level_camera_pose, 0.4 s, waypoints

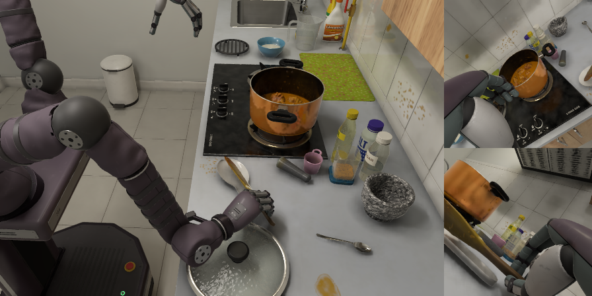R 109 746 613, 59 65 48, 48 -76 44, 3, tips 15 32 139, 16 51 140, 4 49 140, -13 46 135, -27 46 121. L -145 417 1026, 0 100 0, -100 0 4, 114, tips 15 24 137, 21 -109 141, 4 -109 141, -13 -110 136, -28 -111 118. Camera 771, 0 65 76, 100 0 0
R527686403559565548548424544003t500500500i500500500m500500500r500500500l500500500 L464604507500600500400500504114t500500500i500500500m500500500r500500500l500500500

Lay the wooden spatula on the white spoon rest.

R527686403559565548548424544000t500499500i500501500m500501500r500501500l500501500 L466608499501600498400501504094t500488502i500514500m500514500r500514500l500511503
